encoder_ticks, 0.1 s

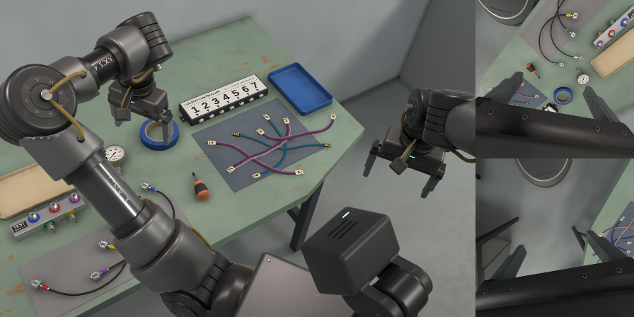R joints 151 -7 -132 97 -29 55 -159, 457 5 314, 0 0 -100, 0 100 0, 110. L joints -1 132 2 110 -74 39 117, 357 541 296, 0 0 -100, 0 100 0, 110. Torso joints 658. Camera -242 99 1124, 58 21 -78, 41 -91 6
3768,1966,541,3148,1715,2670,241,110,2034,3548,2076,3299,1209,2493,3381,110,658

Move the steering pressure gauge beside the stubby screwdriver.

3768,1966,541,3148,1715,2670,241,110,2033,3548,2076,3298,1209,2492,3381,86,658
